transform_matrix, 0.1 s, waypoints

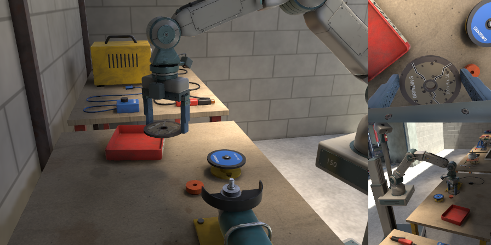R 636 -203 131, -1 1 -100, -53 85 1, 97. Camera 918 487 424, -40 -84 -36, -90 43 -1
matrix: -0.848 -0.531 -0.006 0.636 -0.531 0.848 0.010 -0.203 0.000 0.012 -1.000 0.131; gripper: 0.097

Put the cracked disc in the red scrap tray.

matrix: -0.942 -0.335 0.002 0.642 -0.335 0.942 0.009 -0.278 -0.005 0.007 -1.000 0.108; gripper: 0.087
